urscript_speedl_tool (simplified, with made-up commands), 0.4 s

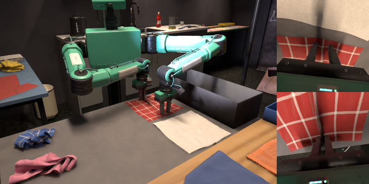R 14 521 1114, -1 100 1, -83 0 -56, 11. L 130 521 939, 0 100 0, -83 0 -55, 31. Base. Camera 534, -1 40 92, 100 2 0

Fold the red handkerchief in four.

right: speedl(in_tool([0.000, 0.000, 0.001, 0.00, 0.00, 0.00]), a=5)
right: rq_move(243)
left: speedl(in_tool([0.001, -0.002, 0.000, 0.00, 0.01, 0.00]), a=5)
left: rq_move(230)
set_base([0.000, 0.000, 0.000])
